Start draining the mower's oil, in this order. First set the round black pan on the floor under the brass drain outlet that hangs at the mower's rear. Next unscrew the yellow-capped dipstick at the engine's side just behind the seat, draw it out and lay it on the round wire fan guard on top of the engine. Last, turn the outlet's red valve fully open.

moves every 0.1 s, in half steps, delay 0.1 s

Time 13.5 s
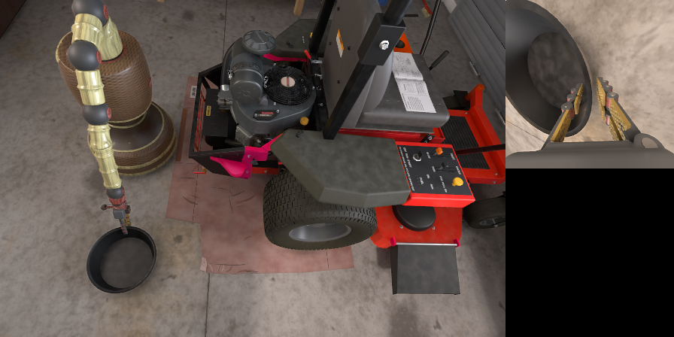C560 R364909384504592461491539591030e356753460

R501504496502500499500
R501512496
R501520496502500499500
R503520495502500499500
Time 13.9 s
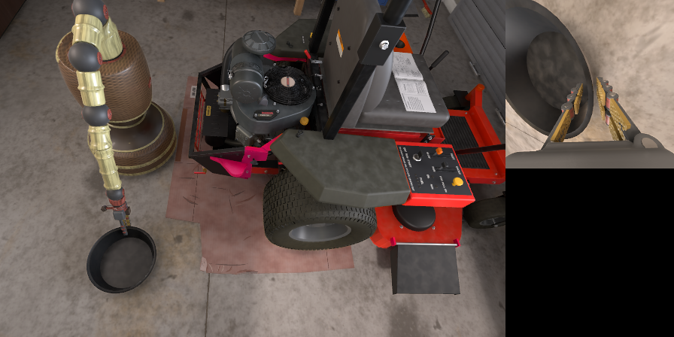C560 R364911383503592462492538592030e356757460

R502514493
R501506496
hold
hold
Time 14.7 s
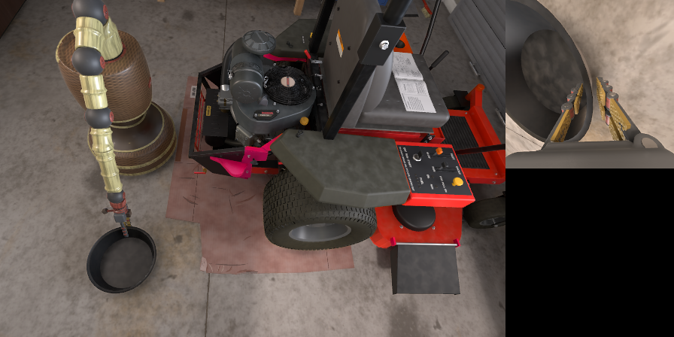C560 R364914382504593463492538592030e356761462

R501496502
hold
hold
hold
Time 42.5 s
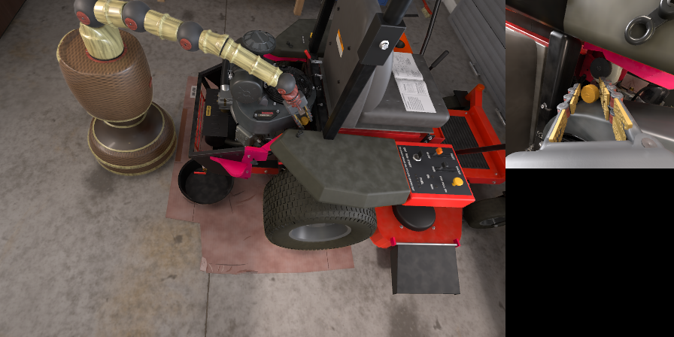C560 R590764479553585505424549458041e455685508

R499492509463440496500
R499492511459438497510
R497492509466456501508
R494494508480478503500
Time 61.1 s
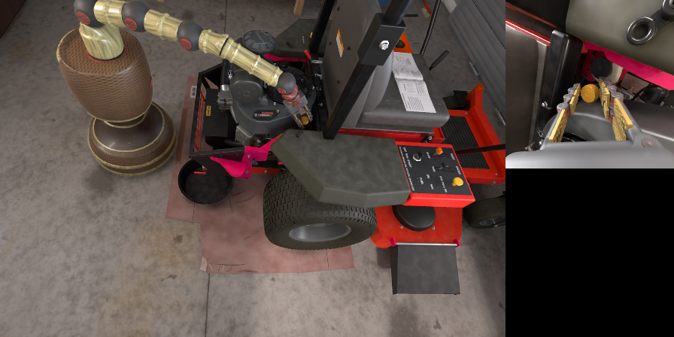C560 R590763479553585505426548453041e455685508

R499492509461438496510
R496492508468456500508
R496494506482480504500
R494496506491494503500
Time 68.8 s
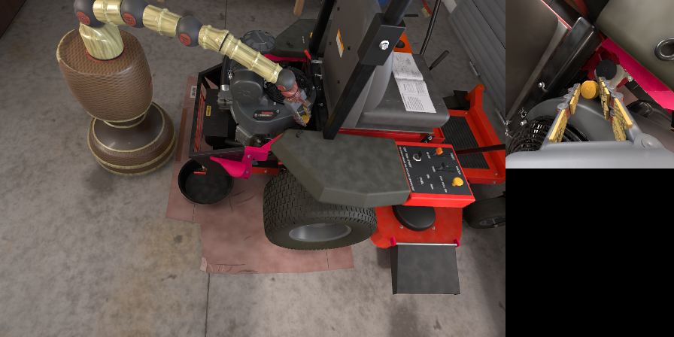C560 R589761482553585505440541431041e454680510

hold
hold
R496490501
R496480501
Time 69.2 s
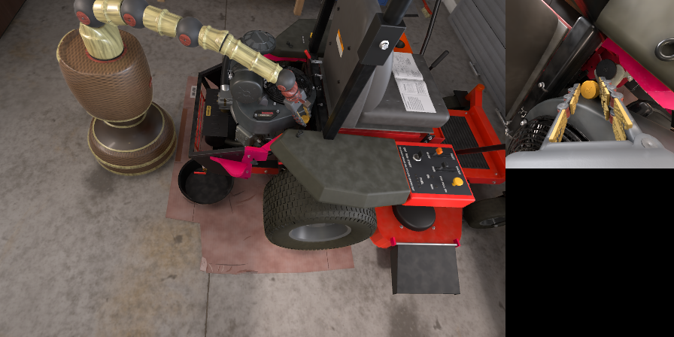C560 R589762482553585505440541431041e454681509

R495462504
R495446504
R492434503
R492430503
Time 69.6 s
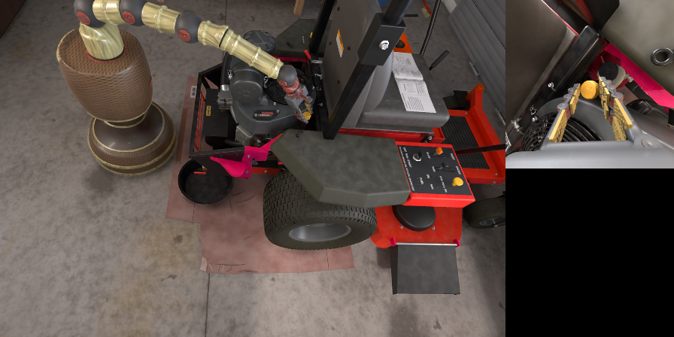C560 R589752482553585505441541431041e454674510

R494418502
R495410504
R495406504
R493408504499500498500
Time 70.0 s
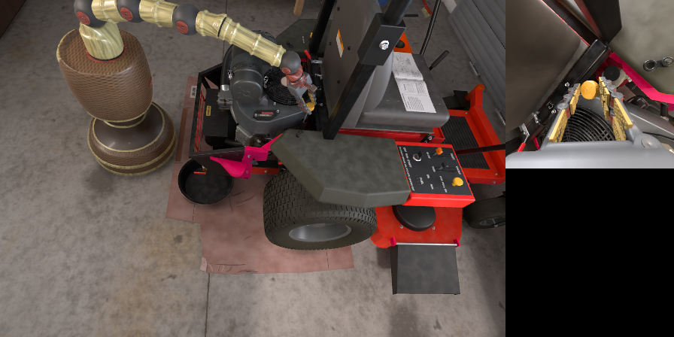C560 R589735482553585505440541431041e452666510

R491408503
R489404504499500496500
R485406505499500496500
R483408506499500496500
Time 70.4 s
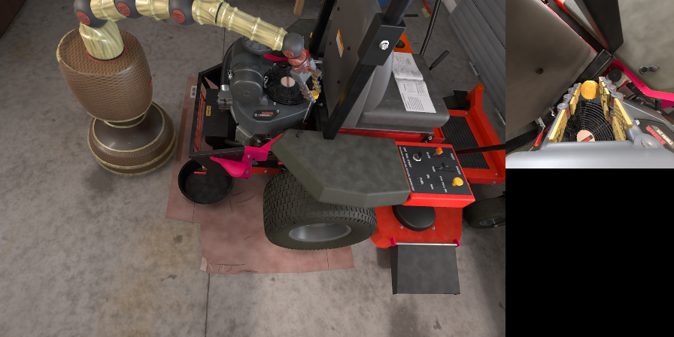C560 R588716482555583504442542431041e449655511

R481408506498500494500
R479408507498500494500
R477410508498500494500
R479420507499498496500
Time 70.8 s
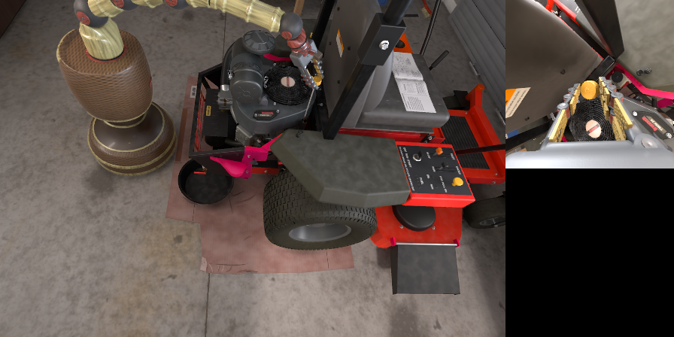C560 R584697483558581503443543430041e443641513

R484442508499498496500
R489462506
R493482504
hold
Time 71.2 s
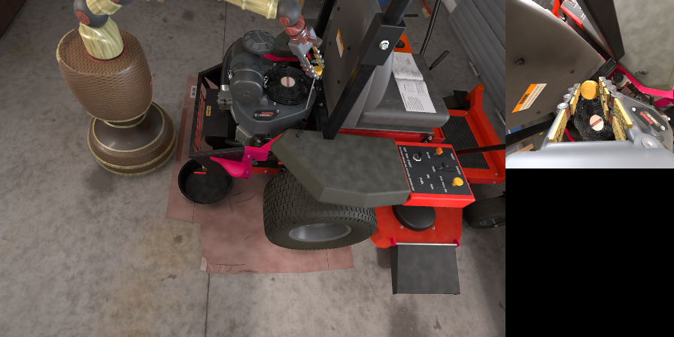C560 R582689484560580503444544429041e441636514

hold
hold
hold
hold
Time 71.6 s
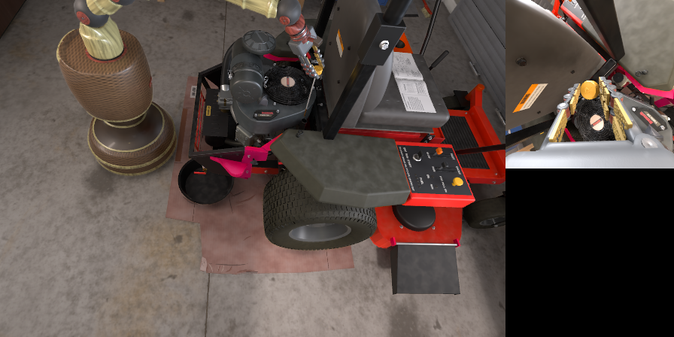C560 R582689484560580503444544429041e441636514

R499496503
hold
hold
hold
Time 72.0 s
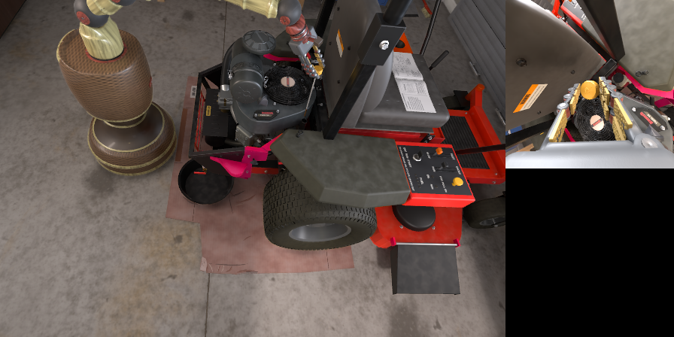C560 R583689484559580503444544429041e441637514

hold
R489478504499502498500
R480458504501502497500
R469430508503502497500
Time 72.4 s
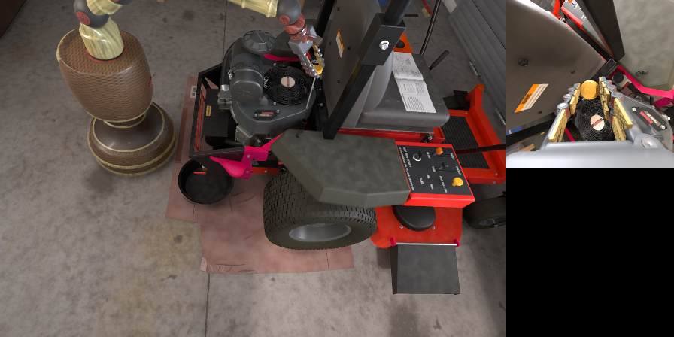C560 R581685484561580503444545430041e439633514

R461422509506504498500
R460426511511508501500
R462440513518510504500
R467458515524514509500
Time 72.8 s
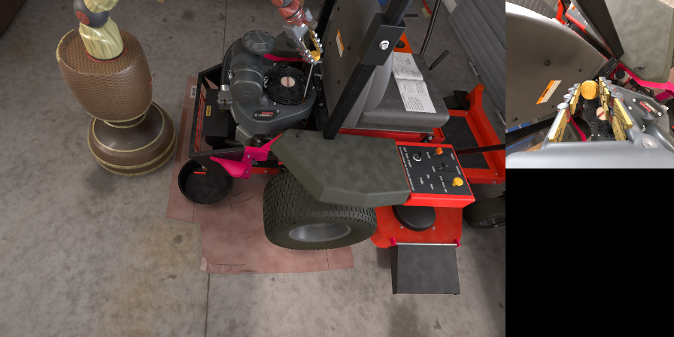C560 R574671486561579506441550437041e432623515

R471472514527516512500
R473484515530516513500
R475494515532516514500
R477504514532518514500
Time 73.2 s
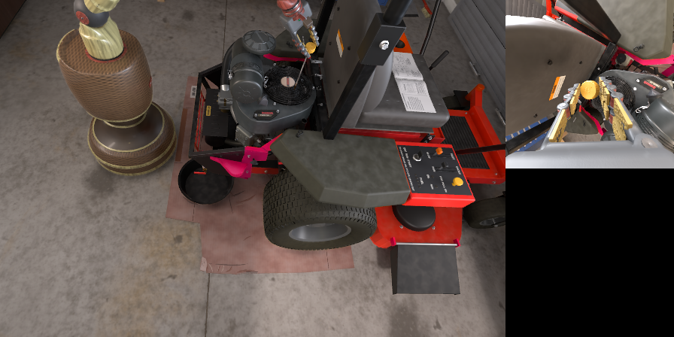C560 R568668488554582516429555456041e433625512

R481516513531518517500
R485524513531518517500
R487534513533518516500
R489540512532518514500
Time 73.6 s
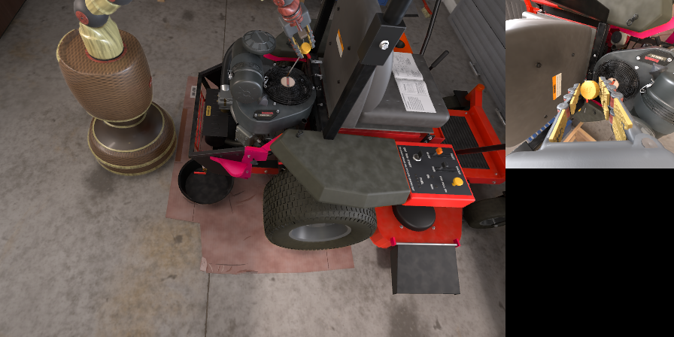C560 R566673490547584528418553480041e436631509

R489540512530516515500
R492540513531516517500
R492544513531518517500
R494548513533518516500
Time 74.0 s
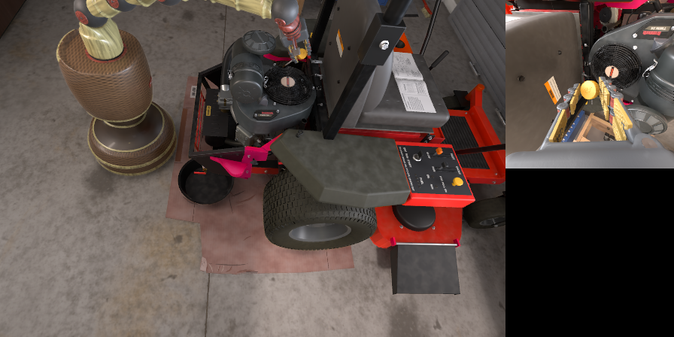C560 R565683492541581541410544502041e440639504

R494546513532518514500
R494550513530518515500
R494550513530518515500
R496552514531518517500
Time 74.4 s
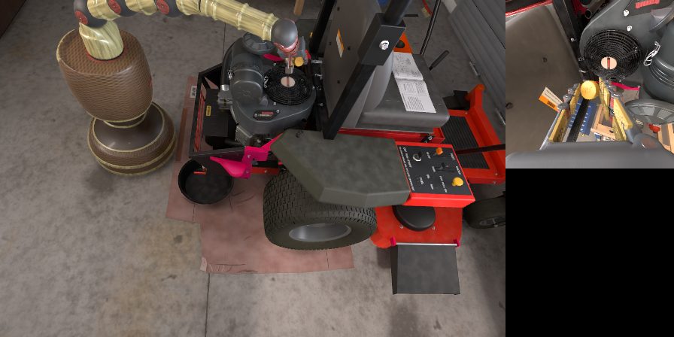C560 R565694494538575554408531523041e442647500

R498558513531518517500
R499560515530518515500
R498558513530518515500
R498556513528516516500
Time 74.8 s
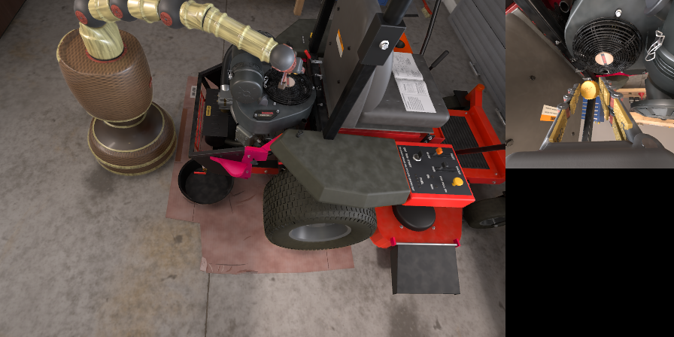C560 R565707496537566565409512540041e444655497

R501558515526516514500
R501558515525516513500
R500556513523514511500
R499556511520512510500
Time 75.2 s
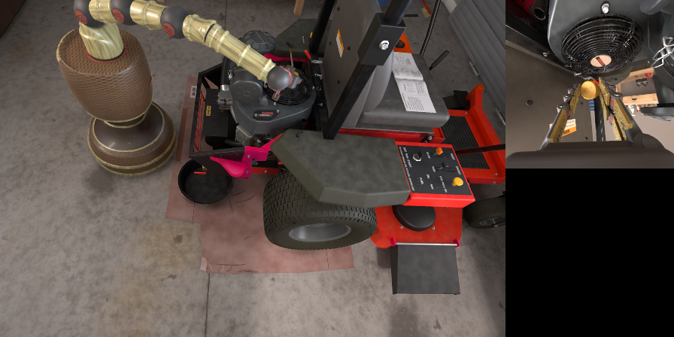C560 R566720499538558572414494551041e446664495

R502554512518512509500
R500550513515510508500
R499544511512508504500
R498534507508506504500
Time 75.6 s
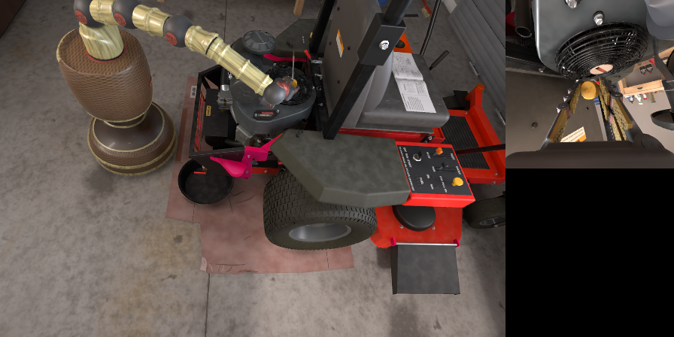C560 R567731501540551576418483555041e447671494

R497520505505504503500
R497504503
hold
R497496503
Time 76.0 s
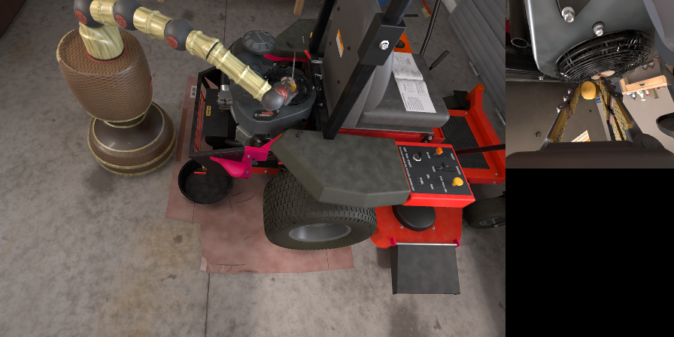C560 R567735501541550576420481556041e447673494

hold
hold
R494498502
R494500502
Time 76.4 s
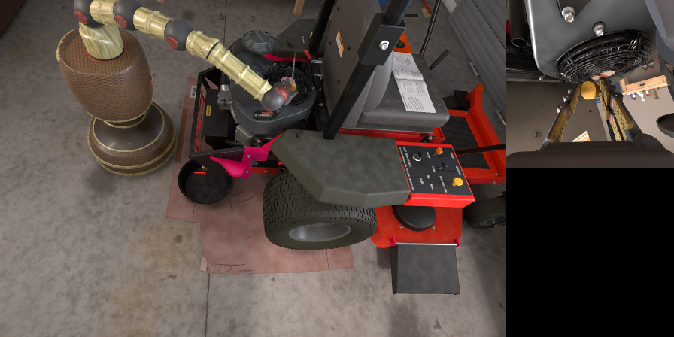C560 R567735501541550576420481556041e447673494

R497502503
R497504503
R497506503
R496506501
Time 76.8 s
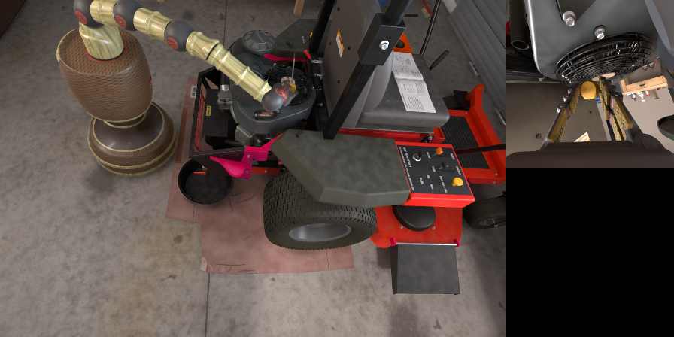C560 R567737501541550576420481556041e447675494

R496506501
R495506504
R495506504
R497506503
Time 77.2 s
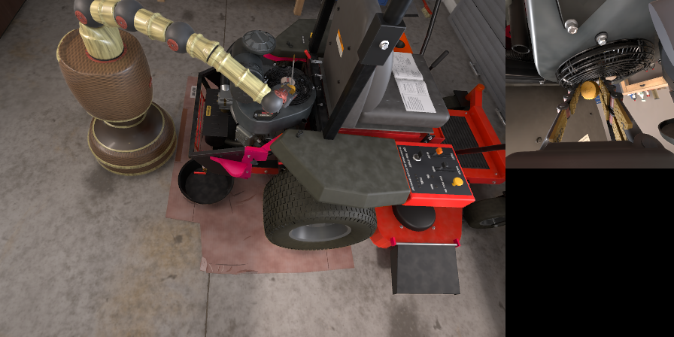C560 R567739501541550576420481556041e447676494

R497496503
hold
hold
hold
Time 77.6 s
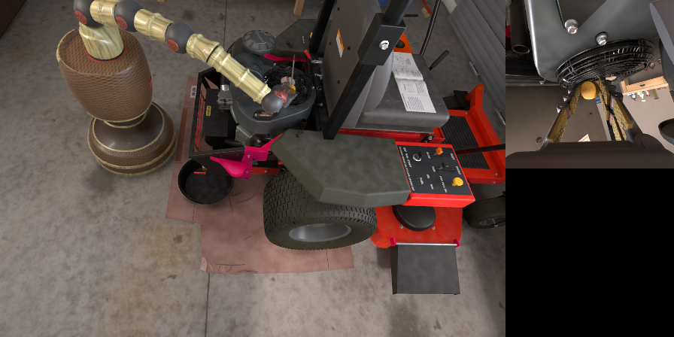C560 R567739501541550576420480556041e447676494

hold
hold
R495496504500500500513
hold
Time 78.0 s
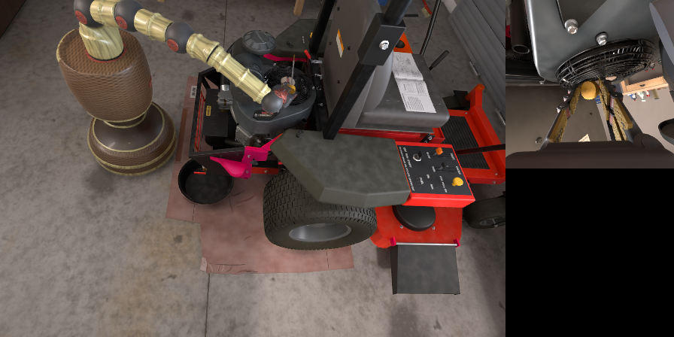C560 R567739501541550576420480556041e447676494

hold
hold
hold
hold
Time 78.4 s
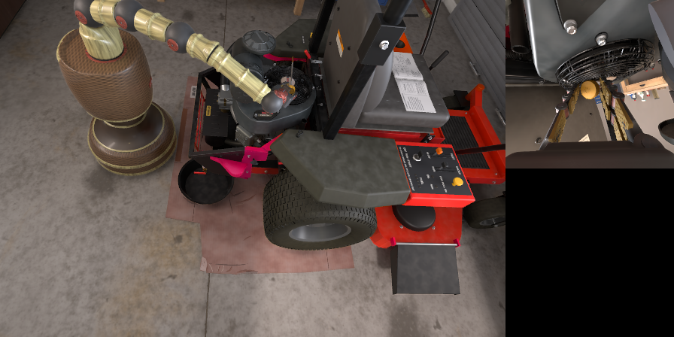C560 R567739501541550576420480556051e447676494

hold
hold
hold
hold
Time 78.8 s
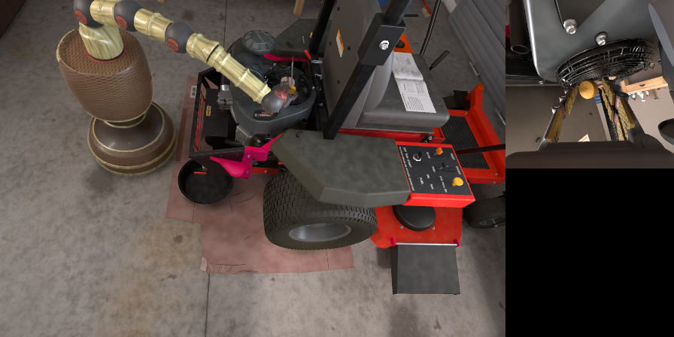C560 R567739501541550576420480556054e447676494

R496488493
R492480484
R482466472500502500500
R474458467503504501500
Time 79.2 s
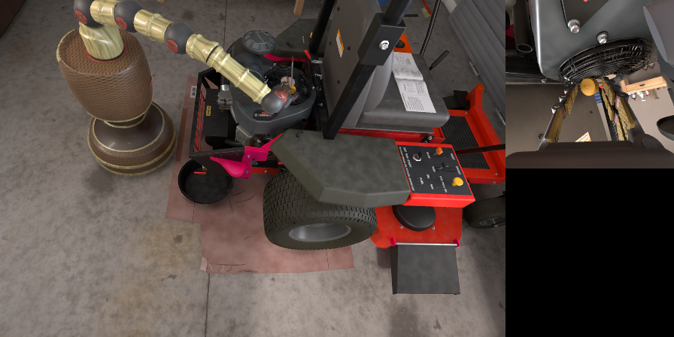C560 R566736498541550576420480557054e446675492

R470450461503506501500
R469452458503506503500
R464448449504508505500
R459446440506512506500
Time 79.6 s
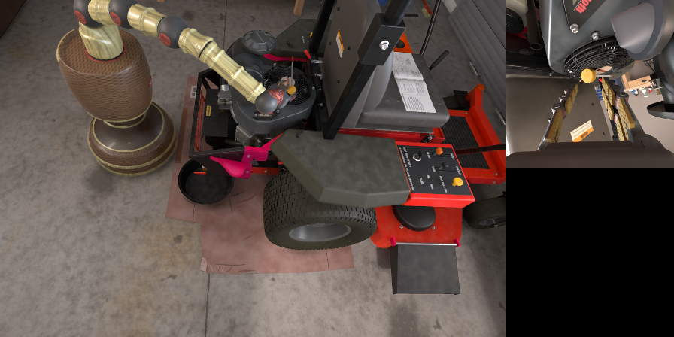C560 R560726488544549575423477560054e441665488

R451440430509518508500
R443440424512522511500
R431450426515524512500
R418466431515526514500
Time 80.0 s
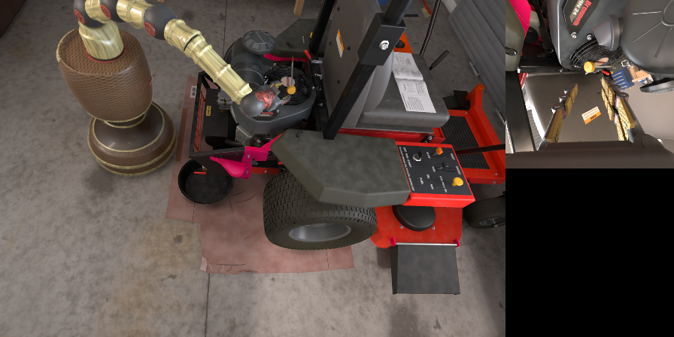C560 R549715472552546572435466569054e431651482

R406484441515528514500
R400496447515528514500
R394508455515528514500
R394516460515528514460
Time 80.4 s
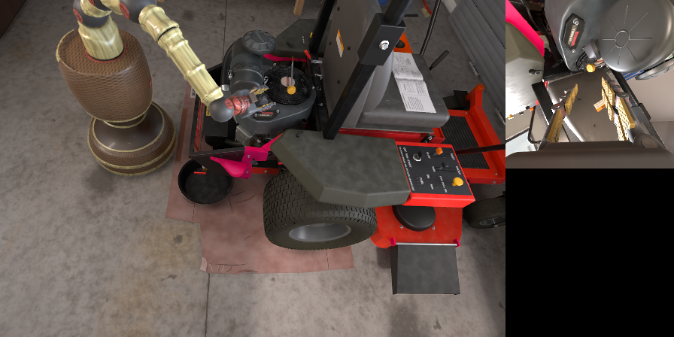C560 R528714459563544565455453576054e417636479

R394522466515526514460
R393528470513524515460
R396532472513524513500
R395536476513526513460
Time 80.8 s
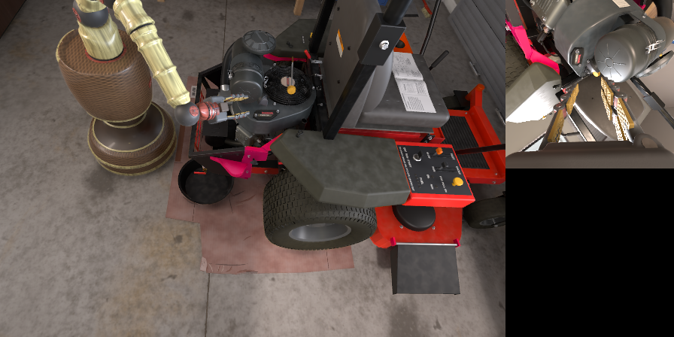C560 R506720452571543556475441577043e403627477

R396540478515526514460
R398544479515526514466
R401550481515526514500
R404554484515526514500
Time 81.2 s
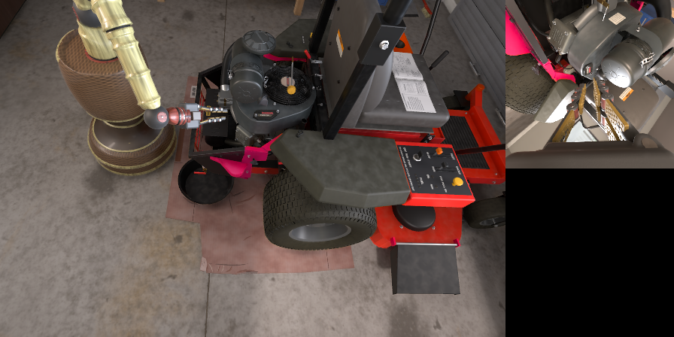C560 R484731447577545546497431573008e392623475

R406560485515528514500
R408566489515528514500
R413572491516530516500
R418576494516530516500
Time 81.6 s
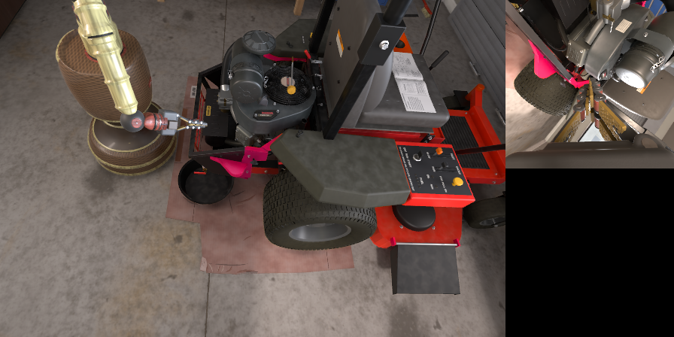C560 R465745443581548534518424563000e383625472

R422582499516530516500
R427586501516530516500
R432590504516530516500
R435594507515530514500
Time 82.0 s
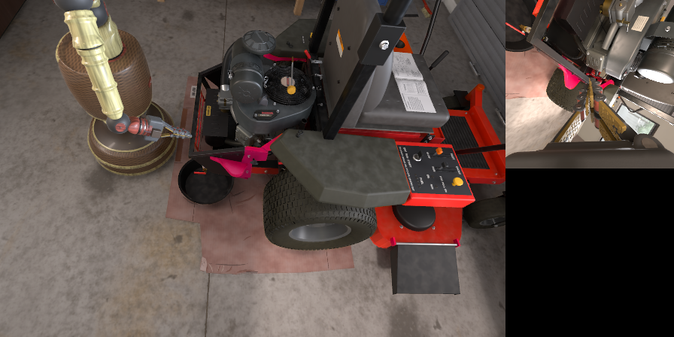C560 R449764443582553522539421547000e377631467

R439596508515530514500
R444598508515530514500
R451600510515528514500
R453604511515526514500
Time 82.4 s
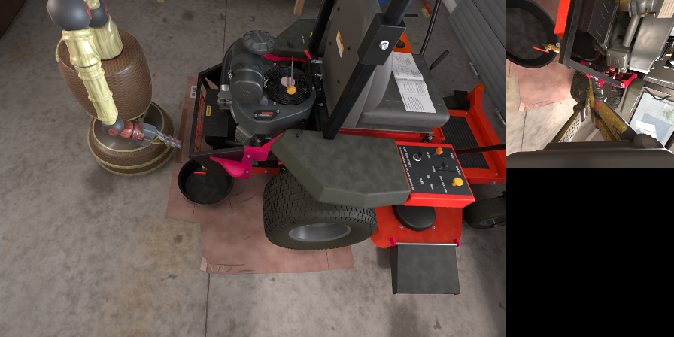C560 R437785444580559512555421527000e374643461

R462604513513524513500
R469606515510524511500
R482608516510522509500
R494610519508518510500
